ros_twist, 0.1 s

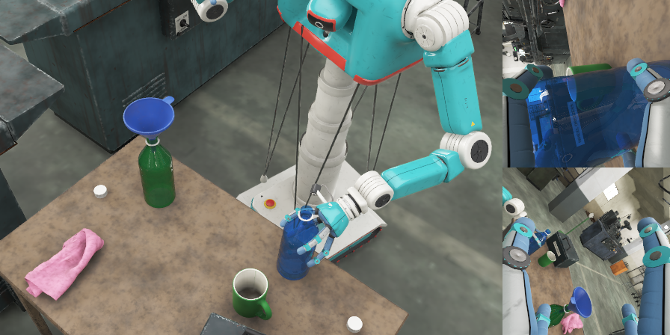R 383 -102 502, 28 96 -7, 95 -27 15, 126, tips 0 -73 123, 72 0 123, 0 72 123, -72 0 123. L 496 410 118, 91 -12 -39, -36 -66 -65, 107, tips 0 62 125, 53 0 124, 0 -59 126, -62 0 124. Camera 1010 862 1167, -40 -50 -76, -82 58 5

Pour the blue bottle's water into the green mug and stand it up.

right_twist: {linear: {x: 0.000, y: 0.000, z: 0.000}, angular: {x: 0.00, y: 0.00, z: 0.00}}
right_gripper: {position: 0.126}
right_thumb: {thumb_x: 0.000, thumb_y: 0.000, thumb_z: 0.000}
right_index: {index_x: 0.000, index_y: 0.000, index_z: 0.000}
right_middle: {middle_x: 0.000, middle_y: 0.000, middle_z: 0.000}
right_ring: {ring_x: 0.000, ring_y: 0.000, ring_z: 0.000}
left_twist: {linear: {x: 0.009, y: -0.028, z: 0.067}, angular: {x: -0.22, y: 0.16, z: 0.00}}
left_gripper: {position: 0.092}
left_thumb: {thumb_x: 0.000, thumb_y: 0.000, thumb_z: 0.000}
left_index: {index_x: 0.000, index_y: 0.000, index_z: 0.000}
left_middle: {middle_x: 0.000, middle_y: 0.000, middle_z: 0.000}
left_ring: {ring_x: 0.001, ring_y: 0.010, ring_z: 0.000}
